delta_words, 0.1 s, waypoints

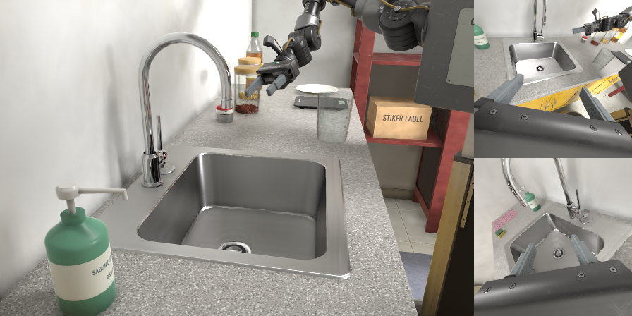R 61 234 1044, -57 40 -72, -71 21 67, 67. L 414 141 583, -67 47 58, 66 1 75, 110. Camera 598, 0 38 93, 100 0 0

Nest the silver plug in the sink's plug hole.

R left 37 down 31 near 10 cw 1 tipright 1 close 27 L left 1 up 1
